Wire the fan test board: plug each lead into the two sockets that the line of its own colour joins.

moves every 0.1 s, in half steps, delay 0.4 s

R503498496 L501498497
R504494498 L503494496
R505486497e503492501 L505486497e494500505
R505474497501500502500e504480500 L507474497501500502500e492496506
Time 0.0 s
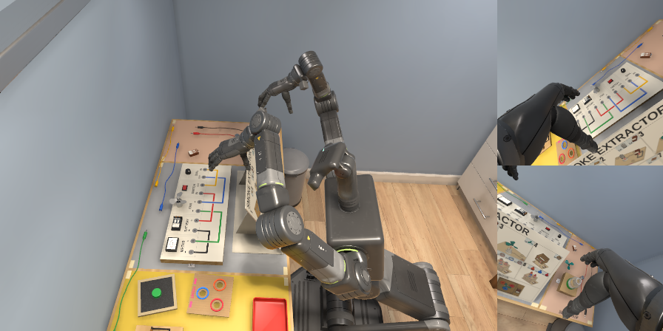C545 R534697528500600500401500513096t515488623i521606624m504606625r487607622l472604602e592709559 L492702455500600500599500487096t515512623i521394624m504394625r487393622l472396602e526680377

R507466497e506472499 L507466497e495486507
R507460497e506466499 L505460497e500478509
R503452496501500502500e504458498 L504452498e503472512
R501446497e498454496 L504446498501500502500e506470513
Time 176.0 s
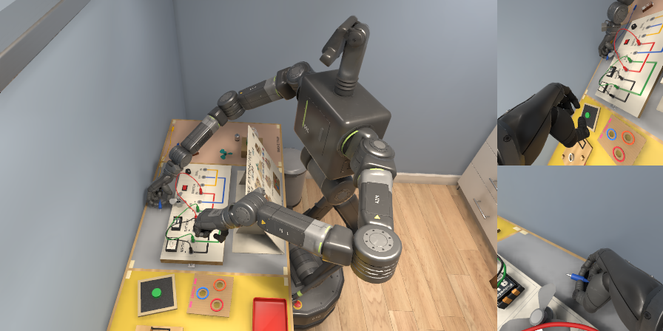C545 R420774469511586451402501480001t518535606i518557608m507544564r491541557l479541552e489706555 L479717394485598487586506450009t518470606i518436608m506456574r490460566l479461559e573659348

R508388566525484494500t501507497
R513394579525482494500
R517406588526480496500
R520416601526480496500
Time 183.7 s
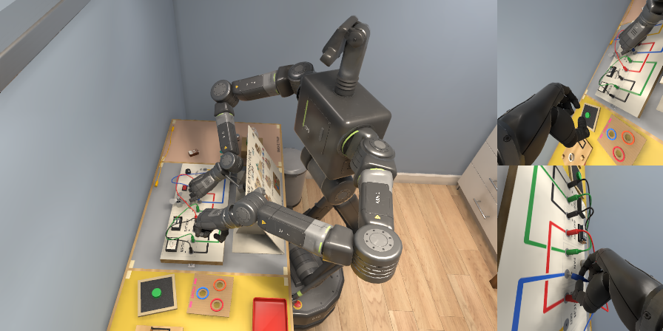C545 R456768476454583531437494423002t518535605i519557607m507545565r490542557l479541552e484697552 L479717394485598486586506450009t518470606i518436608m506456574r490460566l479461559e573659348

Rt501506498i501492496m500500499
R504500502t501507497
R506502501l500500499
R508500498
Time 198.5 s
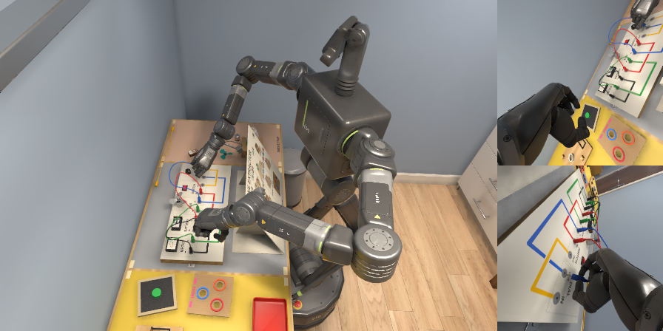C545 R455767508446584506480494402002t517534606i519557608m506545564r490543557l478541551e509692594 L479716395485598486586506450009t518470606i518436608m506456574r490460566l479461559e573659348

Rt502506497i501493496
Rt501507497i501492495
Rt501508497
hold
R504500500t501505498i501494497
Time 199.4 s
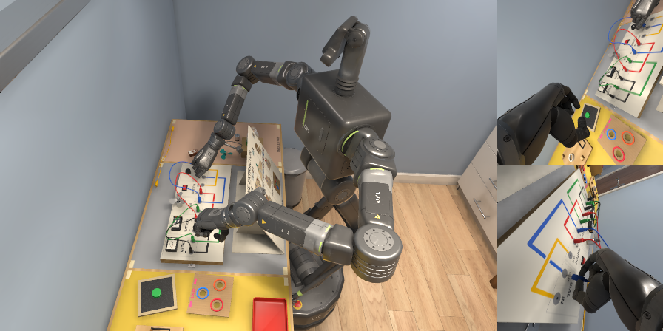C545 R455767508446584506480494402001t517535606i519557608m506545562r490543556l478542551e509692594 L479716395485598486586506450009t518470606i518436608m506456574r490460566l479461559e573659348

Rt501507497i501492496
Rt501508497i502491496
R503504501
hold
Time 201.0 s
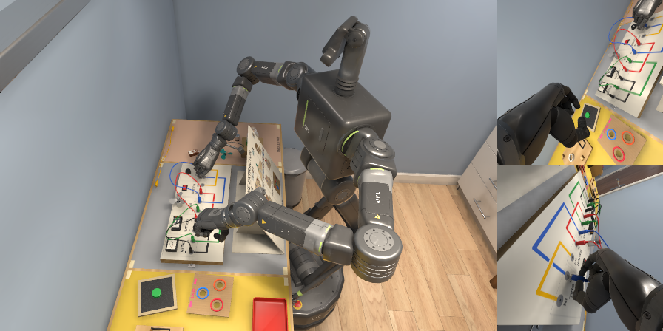C545 R456768507446584506480494402002t517534606i519557608m506545564r490542557l479541552e510692594 L479716394485598486586506450009t518470606i518436608m506456574r490460566l479461559e573659348

R511502498t501507497i501492496
R504504500t501508496l500501499
R503506501t501509496i502491495
R503506501
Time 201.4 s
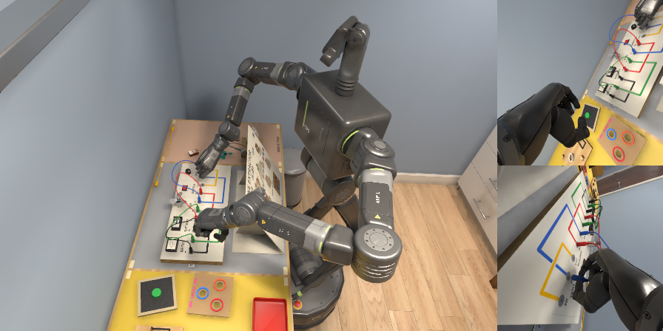C545 R459768507441580507481494402002t517534606i519557608m506545564r490542557l479541552e512695595 L479716394485598486586506450009t518470606i518436608m506456574r490460566l479461559e573659348

R502504499
hold
hold
hold
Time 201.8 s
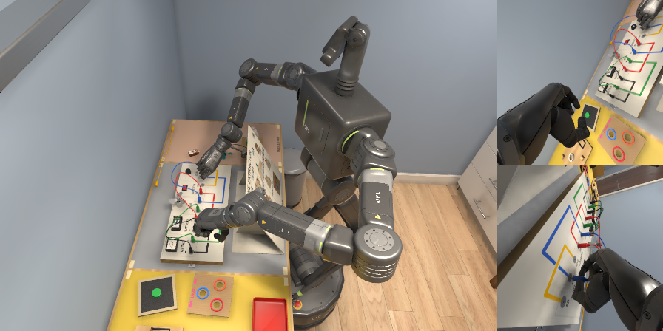C545 R459768507440580507481494402002t517535606i519557608m506545563r490543556l478542551e512695594 L479716394485598486586506450009t518470606i518436608m506456574r490460566l479461559e573659348

hold
hold
hold
hold
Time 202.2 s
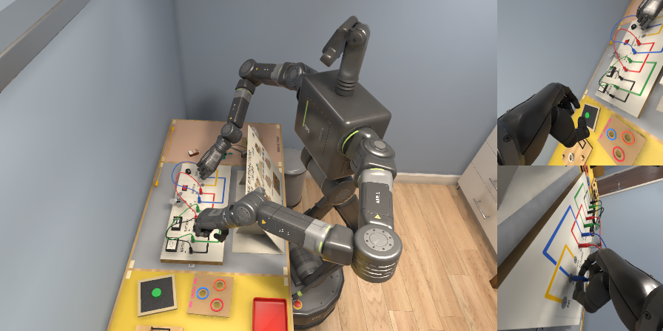C545 R459769507440580507481494402001t517535606i519557608m506545563r490543556l478542551e512695594 L479716394485598486586506450009t518470606i518436608m506456574r490460566l479461559e573659348

Rt502509496i502490494
R503504501t503516492i503484490m500500501r500500501l500499501
R501510502498500501500t504523485i504477483
R501516502496500500500r499500500
R501516502496500500500m500500499
R502516503l501501499
R501514502497500499500r500500499
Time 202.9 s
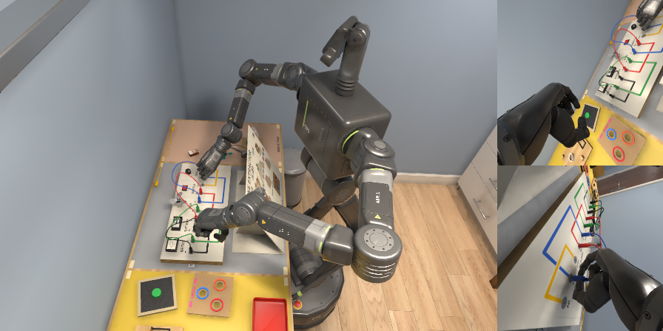C545 R459769507439579506481493402001t516535606i519557609m506545564r490543557l478541551e512696594 L479716394485598486586506450009t518470606i518436608m506456574r490460566l479461559e573659348

R501514502496500500500
R501516502496500500500
R500518500
hold
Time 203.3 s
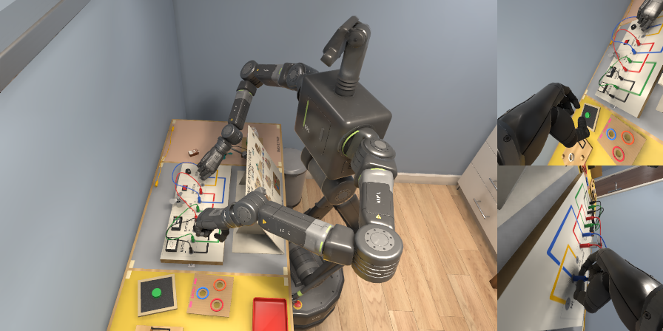C545 R459770507439579504481490402000t516536605i519557609m506545563r489543556l478542551e513697594 L479716395485598486586507450009t518470606i518436608m506456574r490460566l479461559e573659348

R498518501
R499520503
hold
hold
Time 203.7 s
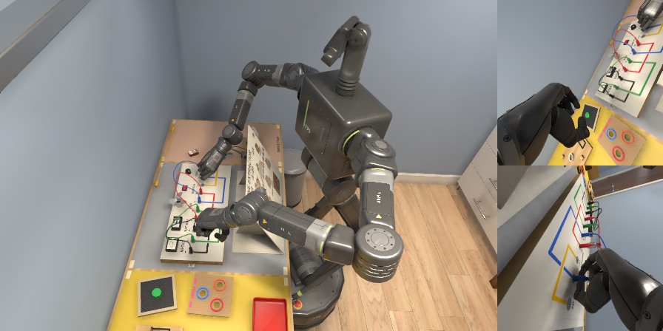C545 R459770507438578502481488403000t515536605i518557609m506545563r490543556l478542551e514698595 L480716395485598486586507450009t518470606i518436608m506456574r490460566l479461559e573659348

hold
R501522502
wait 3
R498494501t505521488i505477483
R498488501t504511497i503489492m500499503r500499502l500499502
Rt501492503i499509499m500499506r500500505l501498506
R500488500499500498500t498482504i497522501m500498509r500498506l501497506
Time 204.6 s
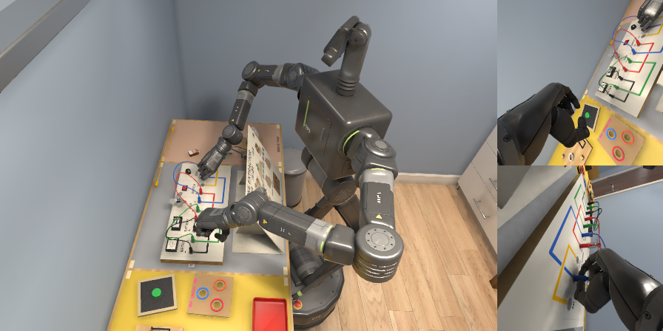C545 R459771507438578502481488403000t515536604i518558609m506545563r490543556l478542551e515698595 L480716395485598486586507450009t518470606i518436608m506456574r490460566l479461559e573659348

R501468502498500489500t496478502i492525501m500499509l501498506
R500446500497502480500t499483501i496517501m500501509r500499502l500499504
R496436500497504476500i497505500r500500502l500500502
R496436500498504473500t501498500i499500500m500501501r500500502l500500502
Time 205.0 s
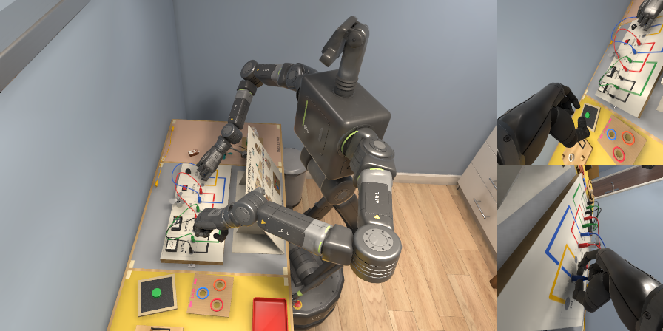C545 R459769507439579502481488403009t517530608i520565609m506543568r490542560l479540555e514696595 L479716395485598486586506450009t518470606i518436608m506456574r490460566l479461559e573659348

R494436501498506473500r500500502
R492438502495510473500i500499500r500500502
R489440502494514471500
R487442501493514469500r500499501
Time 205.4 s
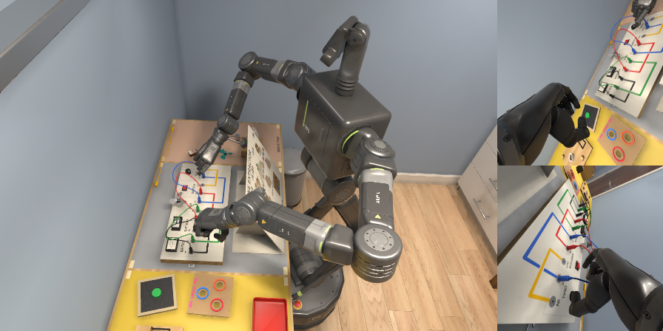C545 R459757507453588502477490403034t515514609i515581610m506544576r490541564l478539559e510685597 L479716394485598486586506450009t518470606i518436608m506456574r490460566l479461559e573659348

R482446502493516469500r500499501
R478448502491518470500
R474452500492518472500
R469458500490520473500
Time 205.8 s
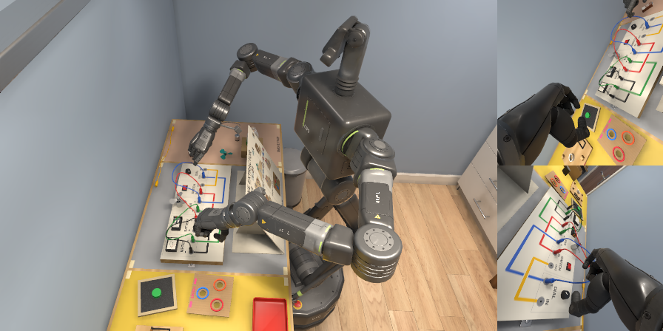C545 R457745508472596501467492406033t515514609i515580610m506544575r490541565l478539560e508678598 L479716395485598486586506450009t518470606i518436608m506456574r490460566l479461559e573659348

R465462500490522476500
R461468501490522476500
R458472500489522479500
R455478499488524481500
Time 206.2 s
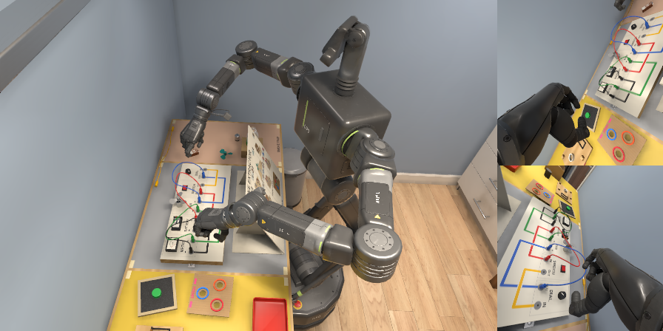C545 R452735508493600497453494412033t515514609i515580610m506544575r490540566l478539560e505675596 L479716395485598486586506450009t518470606i518436608m506456574r490460566l479461559e573659348

R454484498488526484500e480494482
R454492498488526484500e479496480
R452498499488528484500e481504481
R457504498487530487500e485510483
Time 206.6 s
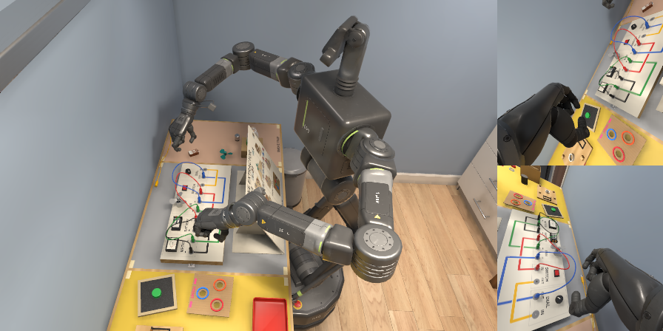C545 R443729508508599489438497422033t515514609i515580610m506544575r490540566l478539560e502675593 L479716395485598486586506450009t518470606i518436608m506456574r490460566l479461559e573659348

R460512499488530488500
R461518498488532488500
R467526497488534491500
R472534496489534493500
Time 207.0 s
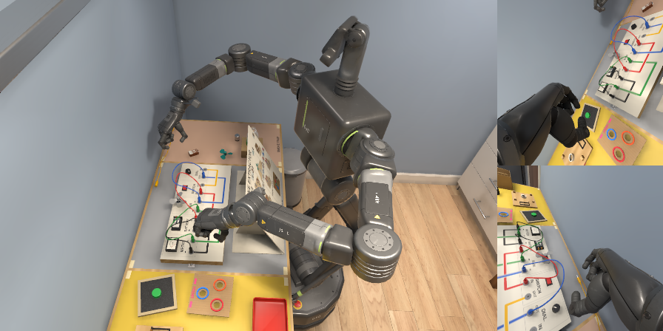C545 R433729507517596477423498437033t515514609i515580610m506544575r490540566l478539560e498675589 L479717394485598486586506450009t518470606i518436608m506456574r490460566l479461559e573659348

R477540498489534493500
R481546495488536496500
R485552495489538497500
R490556495489538497500
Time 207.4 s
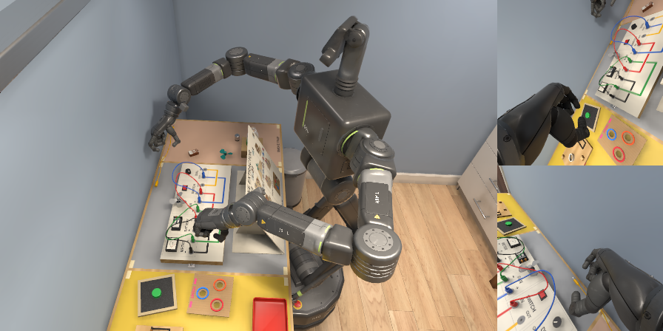C545 R425735506517592465410500457033t515514609i515580610m506544575r490540566l478539560e496678586 L479716395485598486586506450009t518470606i518436608m506456574r490460566l479461559e573659348

R491558494489538497500
R493560493492538498500
R494562494494538499500
R496562493496538500500
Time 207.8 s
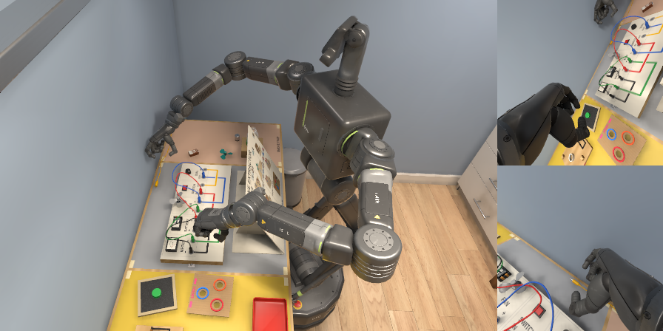C545 R421746504509588453401501483033t515514609i515580610m506544575r490540566l478539560e495683584 L479716395485598486586506450009t518470606i518436608m506456574r490460566l479461559e573659348

R496558493497536502500
R496554493498532501500
R497532495498520501500
hold
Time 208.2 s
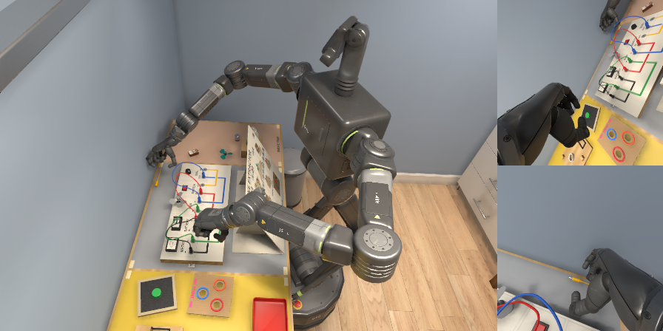C545 R419759502497586448401502510033t515514609i515580610m506544575r490540566l478539560e496694580 L479716394485598486586506450009t518470606i518436608m506456574r490460566l479461559e573659348

hold
hold
hold
R500502493504510502500t500497504i500503504
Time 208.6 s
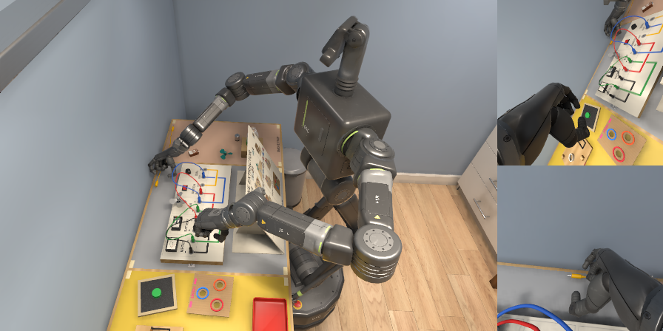C545 R418767501488585448403502525033t515514609i515580610m506544575r490540566l478539560e497702576 L479716394485598486586506450009t518470606i518436608m506456574r490460566l479461559e573659348

R501506486507520503500t500493510i500508512e494518475
R501510478506524501500t501492513i500508513
R496510479504526500500t500495510i500505509
R496516482503528498500i500501503
R496520486505530497500i500500501
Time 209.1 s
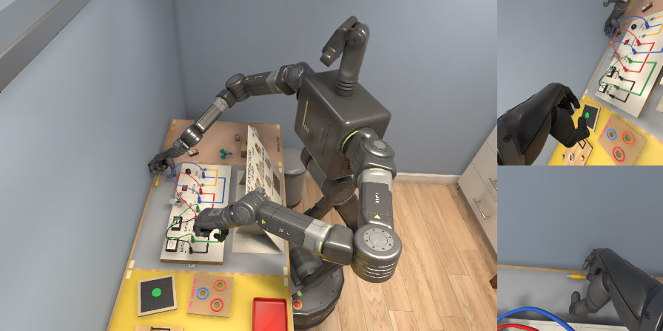C545 R418768500484586451405500532038t515511613i515584615m506544575r490540566l478539560e497704574 L479716395485598486586506450009t518470606i518436608m506456574r490460566l479461559e573659348

R498522489506526499500t500499500
R498520489504524500500t500498500
R500514493503520498500
R504508495503516498500
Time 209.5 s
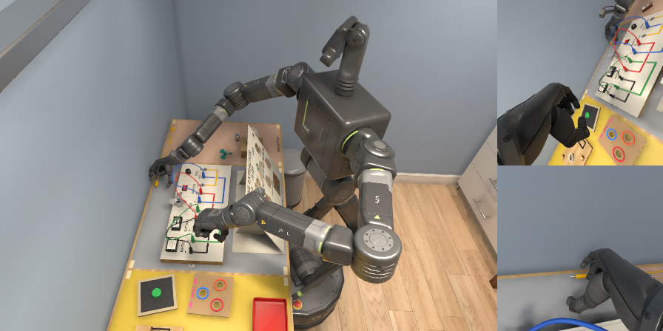C545 R416772496476588458414500551046t515506623i515589624m506544575r490540566l479539560e495709565 L479717394485598486586506450009t518470606i518436608m506456574r490460566l479461559e573659348

R510502496503516498500
R517500494503518498500
R522498494503516498500t498500500
R525498494502514499500t499500500
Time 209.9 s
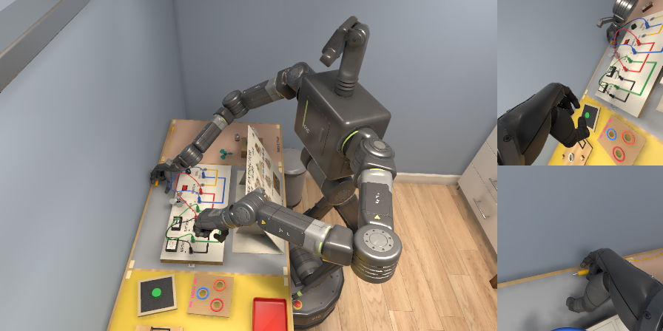C545 R416775495471589465422500563048t515504623i515589624m506544575r490540566l479539560e495713557 L479717394485598486586506450009t518470606i518436608m506456574r490460566l479461559e573659348

R524498497500510500500e501504494
R522500498500506500500e500500500
hold
Rt499499500
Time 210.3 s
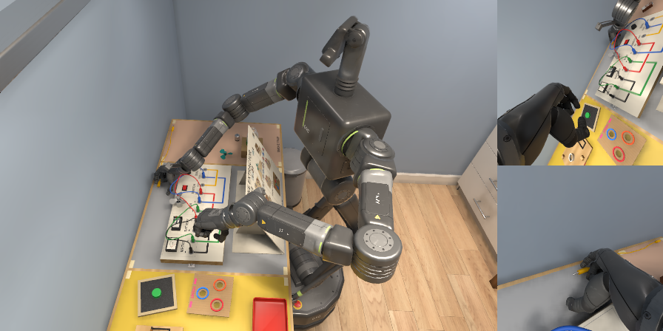C545 R419775494468590470430499572047t515504623i515589624m506544575r490540566l479539560e495715554 L479716394485598486586506450009t518470606i518436608m506456574r490460566l479461559e573659348

Rt498499500
hold
hold
hold
